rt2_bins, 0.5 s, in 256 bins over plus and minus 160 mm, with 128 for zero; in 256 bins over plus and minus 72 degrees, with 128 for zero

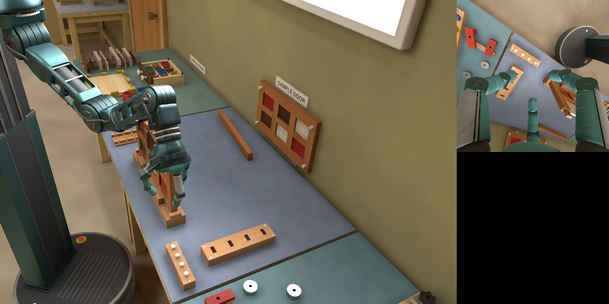R 612 -274 303, -6 1 -100, -67 74 5, 65, tips 0 -40 152, 35 20 152, -35 20 153. Base. Camera 888 -959 939, -15 81 -57, 98 21 4

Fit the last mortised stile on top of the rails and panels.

0 128 128 128 128 128 128 144 128 128 128 128 128 128 128 128 128 238 128 127
